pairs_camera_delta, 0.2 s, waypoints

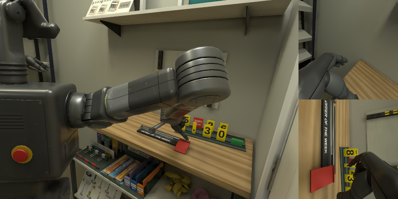R 163 160 775, 59 71 39, -16 -37 92, 50, tips 15 2 124, 15 91 126, 6 44 74, -10 40 66, -21 39 60. L -639 -190 973, 75 51 43, 34 27 -90, 96, tips 15 12 123, 21 -106 124, 4 -106 125, -13 -107 122, -28 -104 102. Base. Camera 1308, 5 -96 -27

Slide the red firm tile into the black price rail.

R: position x=-1 y=+5 z=-4 rotation rx=+0.2 ry=-10.3 rz=-3.9 grip=-1 thumb thumb_x=+0 thumb_y=+1 thumb_z=+0 index index_x=+0 index_y=+0 index_z=+0 middle middle_x=+0 middle_y=+0 middle_z=+0 ring ring_x=+0 ring_y=+0 ring_z=+0 little little_x=+1 little_y=+0 little_z=+0 | L: position x=+0 y=+0 z=+0
